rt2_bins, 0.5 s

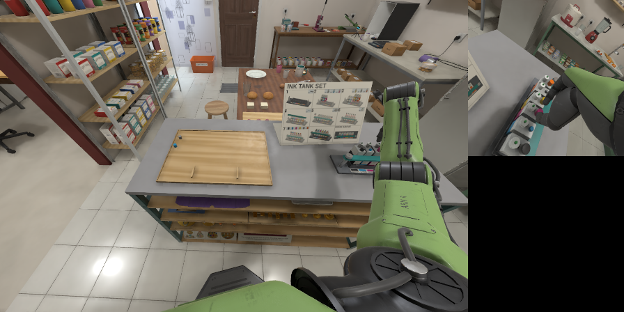R 453 -709 155, 1 0 -100, -23 -97 -1, 9, tips 19 31 123, 16 65 125, 7 45 64, -10 43 57. Base. Camera 126 -17 584, 65 -14 -75, -21 -98 0

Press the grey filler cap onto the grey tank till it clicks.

0 184 208 137 157 131 181 207 126 126 128 128 128 128 127 128 131 128 126 132 128 128 128
